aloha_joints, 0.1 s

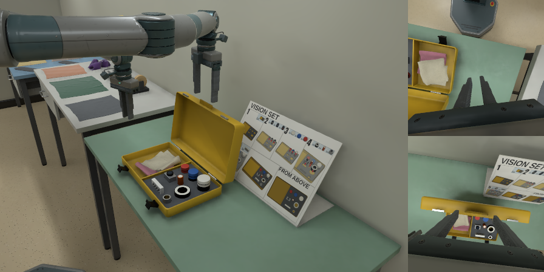R joints 88 20 -90 57 -91 88 -141, 777 -181 316, -1 0 -100, -4 -100 0, 103. L joints 72 30 -91 98 73 -82 -92, 587 126 167, 0 0 -100, -31 95 0, 24. Torso joints 911. Base. Camera 107 -1097 743, 52 71 -47, 81 -58 1
[1.253, 0.528, -1.593, 1.718, 1.270, -1.431, -1.614, 0.19, 1.536, 0.350, -1.578, 0.990, -1.586, 1.540, -2.466, 0.80, 0.911, 0.000, 0.000, 0.000]

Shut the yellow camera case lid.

[1.253, 0.528, -1.593, 1.717, 1.270, -1.431, -1.614, 0.19, 1.523, 0.321, -1.579, 0.916, -1.568, 1.564, -2.509, 0.77, 0.911, 0.000, 0.000, 0.000]
